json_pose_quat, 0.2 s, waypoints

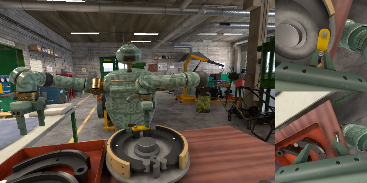R 510 -413 153, -1 -1 -100, -99 14 1, 74. L 431 78 109, 0 1 -100, -100 -6 0, 17. Base. Camera 1040 13 358, -99 4 -14, 5 100 -4
{"right": {"position": [0.510, -0.413, 0.153], "rotation": [0.005, 0.655, -0.756, 0.001], "gripper": 0.074}, "left": {"position": [0.431, 0.078, 0.109], "rotation": [0.003, -0.726, 0.687, 0.001], "gripper": 0.017}, "base": [0.000, 0.000, 0.000]}

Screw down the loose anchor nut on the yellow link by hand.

{"left": {"rotation": [0.002, -0.544, 0.839, 0.002], "gripper": 0.000}}
